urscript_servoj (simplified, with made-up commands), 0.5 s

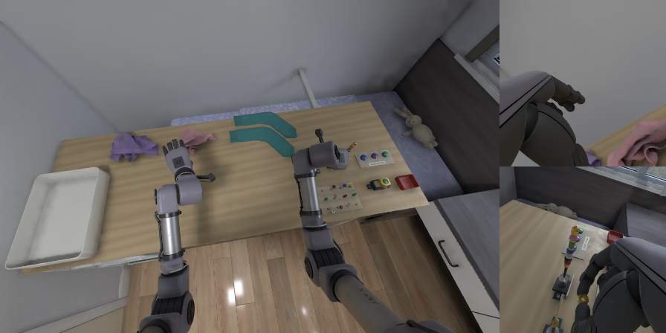R joints 17 -2 91 -38 -91 94, 537 -364 1004, 34 2 -94, -5 -100 -4, 1, tips 15 34 108, 22 56 110, 5 45 63, -12 42 56, -28 39 52. L joints 6 -2 104 150 43 -158, 607 209 1017, 52 24 -82, -80 -21 -57, 96, tips 15 12 123, 26 -105 124, 5 -106 125, -16 -106 122, -40 -102 103. Torso joints 581. Base. Camera 221 -7 1673, 43 -5 -90, -12 -99 0
right: servoj([0.2993, -0.0317, 1.5874, -0.6583, -1.5805, 1.6388])
right: rq_move(251)
right: set_thumb([0.015, 0.034, 0.108])
right: set_index([0.022, 0.056, 0.110])
right: set_middle([0.005, 0.045, 0.063])
right: set_ring([-0.012, 0.042, 0.056])
right: set_little([-0.028, 0.039, 0.052])
left: servoj([0.1082, -0.0430, 1.8236, 2.6267, 0.7535, -2.7637])
left: rq_move(0)
left: set_thumb([0.015, 0.012, 0.123])
left: set_index([0.026, -0.105, 0.124])
left: set_middle([0.005, -0.106, 0.125])
left: set_ring([-0.016, -0.106, 0.122])
left: set_little([-0.040, -0.102, 0.103])
set_torso([0.581])
set_base([0.000, 0.000, 0.0000])

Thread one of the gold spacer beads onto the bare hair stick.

right: servoj([0.3419, -0.0203, 1.5149, -0.6468, -1.5558, 1.6582])
right: rq_move(255)
right: set_thumb([0.017, 0.039, 0.105])
right: set_index([0.021, 0.050, 0.107])
right: set_little([-0.027, 0.039, 0.052])
set_base([0.000, 0.000, -0.0002])
